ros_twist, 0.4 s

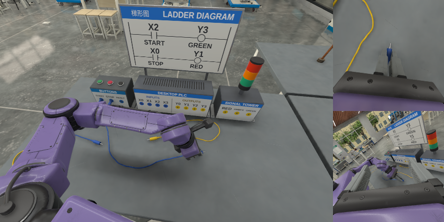R 342 -272 1169, 42 91 -7, 84 -42 -34, 94. L 404 2 834, 24 -41 -88, -87 -50 0, 11. Base. Head 20 48. Camera 124 26 1353, 63 22 -75, 33 -94 0

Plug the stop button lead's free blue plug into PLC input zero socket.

right_twist: {linear: {x: 0.000, y: 0.000, z: 0.000}, angular: {x: 0.00, y: 0.00, z: 0.00}}
right_gripper: {position: 0.094}
left_twist: {linear: {x: 0.038, y: 0.134, z: 0.118}, angular: {x: 0.00, y: 0.00, z: 0.52}}
left_gripper: {position: 0.000}
cmd_vel: {linear: {x: 0.000, y: 0.000}, angular: {z: 0.000}}
head: {pan: 0.00, tilt: 0.00}
